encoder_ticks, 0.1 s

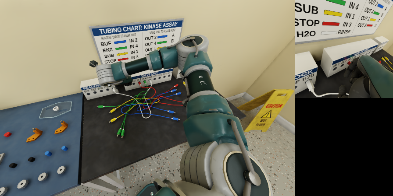R joints 106 48 -115 106 -126 94 -40, 594 -268 120, 33 -2 -94, 25 -96 10, 10, tips 17 30 106, 18 65 108, 7 44 73, -10 40 65, -22 40 58. Torso joints 662. Base. Head -41 46. Camera 114 -56 534, 53 -45 -72, -65 -76 0
3254,2596,741,3255,613,3112,1596,10,17,30,106,18,65,108,7,44,73,-10,40,65,-22,40,58,662,0,0,2048,1587,2572

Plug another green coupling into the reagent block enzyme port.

3229,2612,751,3293,585,2956,1476,10,17,30,106,18,65,108,7,44,74,-10,40,66,-21,39,59,662,0,0,2048,1587,2572
